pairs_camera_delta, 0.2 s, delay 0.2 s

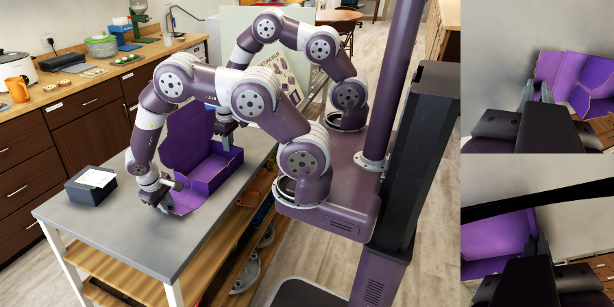R -7 -25 1193, 7 83 55, 52 -50 69, 9. L -197 166 963, 19 66 73, 48 -71 51, 16. Base. Camera 673, -5 -84 -53

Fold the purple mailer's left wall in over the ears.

R: position x=-2 y=+2 z=+1 rotation rx=-0.2 ry=-0.1 rz=+0.0 grip=-9 | L: position x=-2 y=+3 z=+1 rotation rx=-0.3 ry=+0.0 rz=-0.4 grip=+14 | base forward=+0 left=+0 turn_left=-0.1
